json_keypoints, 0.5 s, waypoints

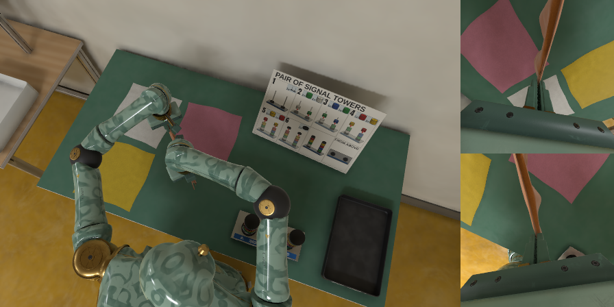R 427 124 999, 1 0 -100, 71 -70 1, 2. L 573 265 996, 0 0 -100, -71 71 0, 3. Base. Camera 193 -107 2005, 33 12 -94, 33 -94 0
{"right": {"points": [425.0, 124.1, 1119.4, 418.8, 131.3, 999.3, 434.6, 115.7, 999.6]}, "left": {"points": [572.7, 265.6, 1115.7, 564.5, 273.6, 995.7, 580.8, 257.3, 995.7]}, "base": [0.0, 0.0, 0.000]}

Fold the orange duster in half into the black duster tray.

{"right": {"points": [425.4, 122.5, 1119.3, 419.0, 129.7, 999.2, 434.8, 114.1, 999.5]}, "left": {"points": [573.3, 264.2, 1115.7, 566.3, 271.6, 995.8, 580.4, 257.5, 995.7]}, "base": [16.7, -51.5, -0.143]}
